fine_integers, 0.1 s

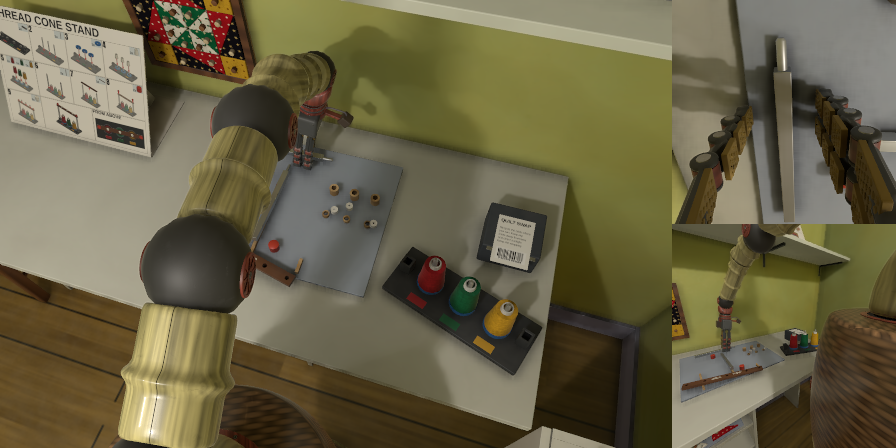R 798 -181 856, 6 14 -99, -92 40 0, 57. Base. Camera -16 -197 1931, 49 -2 -87, -13 -99 -4
79826,-18129,85635,-16538,25152,1257,5674,0,0,0

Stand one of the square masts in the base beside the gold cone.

79859,-18135,85619,-16539,25153,1253,1671,2,13,5
